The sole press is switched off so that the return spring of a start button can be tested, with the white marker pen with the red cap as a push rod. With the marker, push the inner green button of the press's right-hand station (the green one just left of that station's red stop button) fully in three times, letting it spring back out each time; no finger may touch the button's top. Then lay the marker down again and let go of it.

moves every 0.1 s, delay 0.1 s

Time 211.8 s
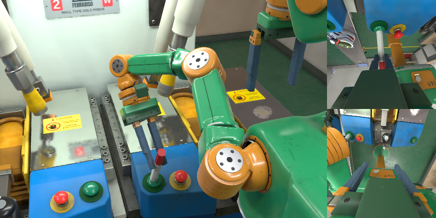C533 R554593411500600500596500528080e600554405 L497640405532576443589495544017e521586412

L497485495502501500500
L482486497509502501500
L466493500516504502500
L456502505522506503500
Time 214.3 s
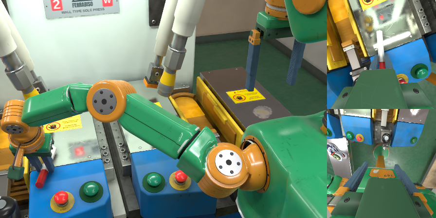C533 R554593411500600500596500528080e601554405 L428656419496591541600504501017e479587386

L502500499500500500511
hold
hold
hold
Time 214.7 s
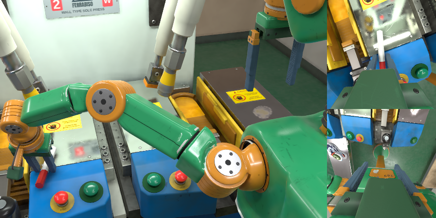C533 R553593411500600500596500528080e600554405 L428656419496591541600504501027e479587386

L503494499500500500503
L503483499
L503470500500500500540
L503459500500500500540
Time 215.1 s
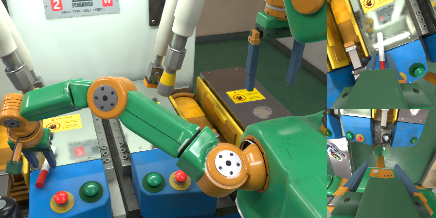C533 R553593411500600499596500528080e601554405 L428651419496591541600503501041e480585386

L503457499500500500529
L503466499
L502478499
L502491499
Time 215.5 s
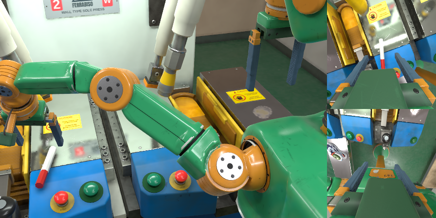C533 R554593411500600500596500528080e600554405 L429634419496592540600503501080e481580384

hold
hold
hold
hold
hold
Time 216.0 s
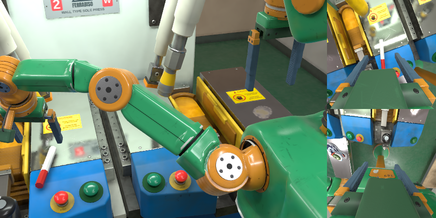C533 R553593411500600500596500528080e601554405 L429634419497591540600503501080e481580384

L502499499
hold
hold
hold
hold
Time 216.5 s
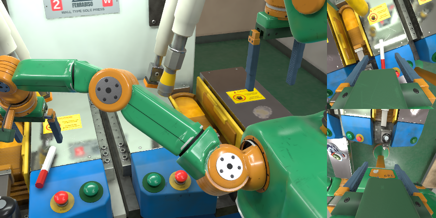C533 R553593411500600500596500528080e601554405 L429634419497591540600503501080e481580384

hold
hold
hold
hold
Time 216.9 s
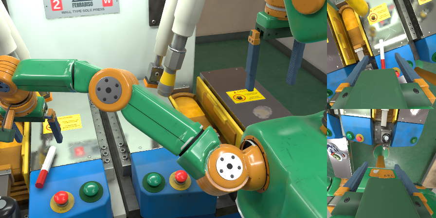C533 R553593411500600500596500528080e601554405 L429633419497591540600503501080e481580384

hold
hold
hold
hold
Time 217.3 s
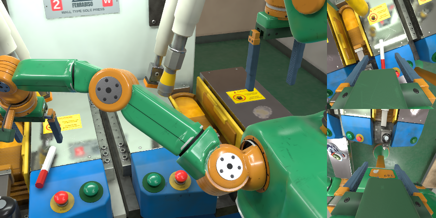C533 R553593411500600500596500528080e601554405 L429633419497591540600503501080e481580384

done
